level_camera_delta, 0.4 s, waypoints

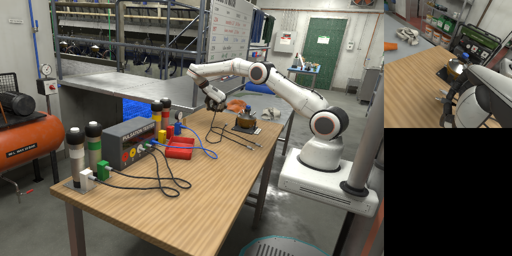R 180 450 1516, 4 97 24, 98 1 -20, 0, tips 24 52 153, 26 80 156, 9 63 90, -14 59 80, -31 59 72. Base. Camera 531, 3 35 94, 100 -8 0

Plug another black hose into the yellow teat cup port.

R500499500500500500500t503510496i502488494m500502497r500503498l500501499 B500500500
